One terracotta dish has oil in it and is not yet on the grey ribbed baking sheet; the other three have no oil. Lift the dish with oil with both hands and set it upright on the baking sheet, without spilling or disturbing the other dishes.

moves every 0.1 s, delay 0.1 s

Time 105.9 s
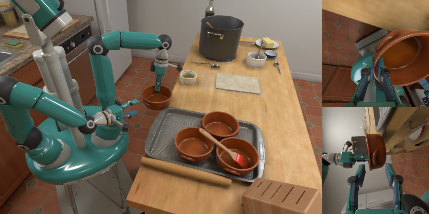C540 R473660443571518568487598487047e375606401 L495662482487599491499490400006e431603477

L488497485
R501499502 L492497488
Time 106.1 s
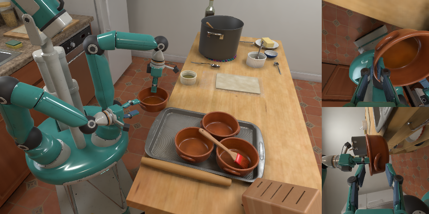C540 R474660443571518568487598487047e375606401 L493662479486599491499491400006e429603479

L495497492
L497498496
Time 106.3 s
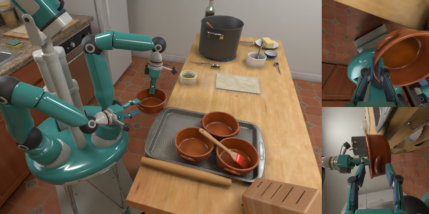C540 R474660444571518568487598487047e375606401 L490661476486599491499490400006e426604482

hold
L500497499
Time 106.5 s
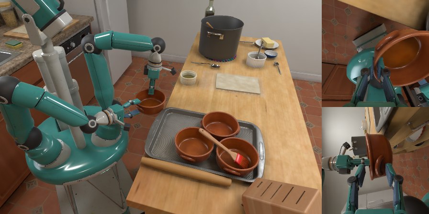C540 R474660444571518568487598487047e375606401 L490662475486599490499490400006e426604482

hold
R500499500500500500460
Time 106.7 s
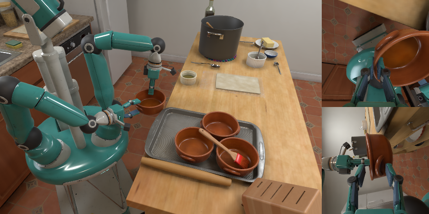C540 R474660444571518568487598487047e375606401 L490662475486599490499490401006e426604482

R500499500500500500460
R500498500500500500460
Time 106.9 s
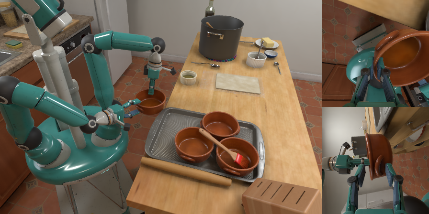C540 R474660444571518568487598487047e375606401 L490661475486599490499490401006e426604482

hold
R499498500500500499460
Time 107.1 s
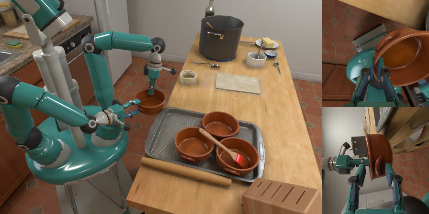C540 R474660444571518568487598487035e375606401 L490661475486599490499490401006e426604482

hold
R499499500500500500500
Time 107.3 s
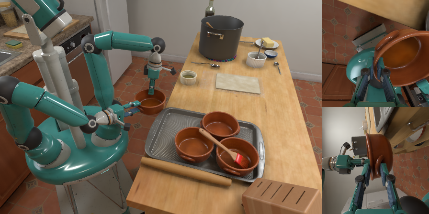C540 R474660443571518568487598487023e375606401 L490661475486599490499490401006e426604482

hold
hold
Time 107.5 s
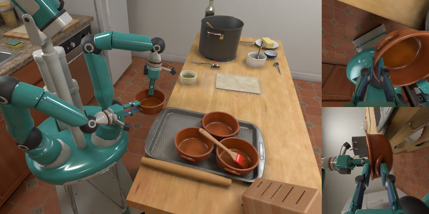C540 R474660443571518568487598488023e375606401 L490661475486599490499490401006e426604482

R500499500
hold
